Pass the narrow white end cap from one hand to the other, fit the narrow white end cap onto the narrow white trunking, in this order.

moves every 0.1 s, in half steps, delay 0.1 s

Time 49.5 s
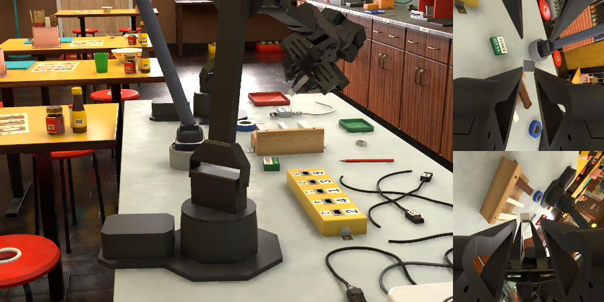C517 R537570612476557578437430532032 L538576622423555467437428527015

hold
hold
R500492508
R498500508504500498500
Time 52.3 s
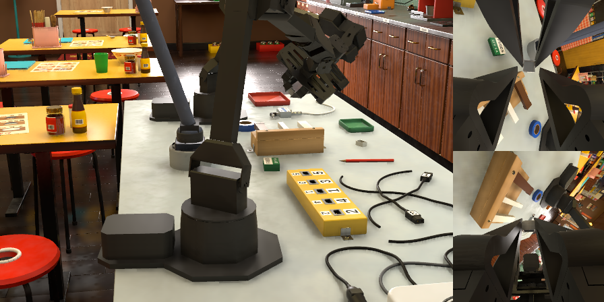C517 R537576618477555580436429529015 L538575622422554468438427528032

hold
L504484498496500498500
L514482503
L525474513498498498500
L539464526
L542456544498498498500
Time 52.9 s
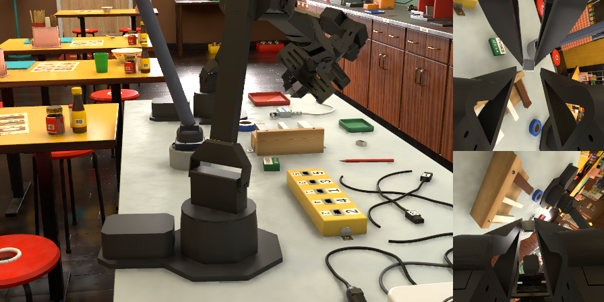C517 R537576618477555580436429529015 L539574622422554467438427529032

L537448564496500496500
L522442587496500494500
L501434608494500490500
L477426627493500488500
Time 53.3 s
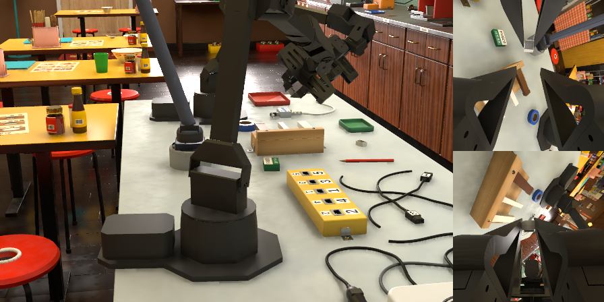C517 R537576619477555580436429529015 L545572631422553468438426527032

L458430636493498488500
L446444638
L438456637
L430468633
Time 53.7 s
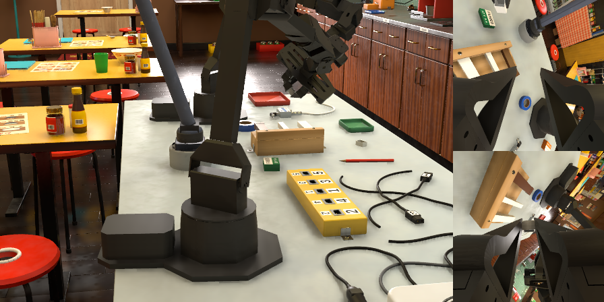C517 R537576619477555581436429529015 L540565651424555467436429528032

L424476629
R502480500 L417482623
R504474492 L409488614496500496500
R505460476504502498500 L405494604496500498500
